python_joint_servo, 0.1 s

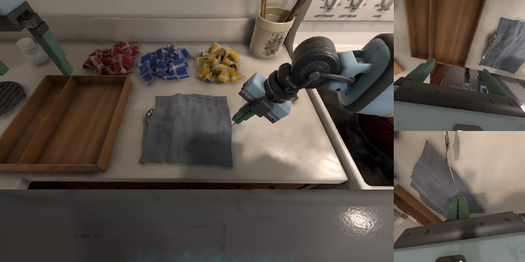R joints 103 50 -86 119 -89 64 -85, 435 -114 984, 7 46 -89, -45 -78 -44, 2. L joints 119 57 -69 111 -74 115 -122, 415 298 1164, -1 1 -100, 0 -100 -1, 110. Torso joints 458. Base. Head 0 57. Camera 151 0 1360, 54 0 -84, 0 -100 0
right.servo_j([1.793, 0.865, -1.504, 2.072, -1.547, 1.112, -1.475])
right.gripper.move(0.002)
left.servo_j([2.076, 0.995, -1.204, 1.932, -1.291, 2.011, -2.128])
left.gripper.move(0.110)
torso.move(0.458)
base.move(0.000, 0.000, 0.000)
head.move(0.000, 1.001)

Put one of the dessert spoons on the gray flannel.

right.servo_j([1.768, 0.851, -1.488, 2.087, -1.534, 1.078, -1.593])
right.gripper.move(0.003)
